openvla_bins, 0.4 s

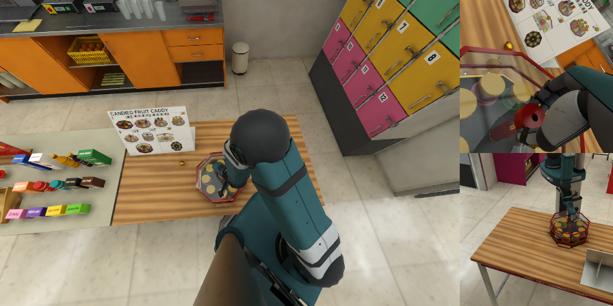R -50 111 814, 2 39 92, -64 -70 31, 32, tips 16 22 125, 21 70 125, 4 68 125. Base. Head 40 66. Camera 927, 0 -41 -91

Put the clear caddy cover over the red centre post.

128 134 141 129 128 127 45 128 128 128 128 128 128 128 128 128 128 128 128 128 128
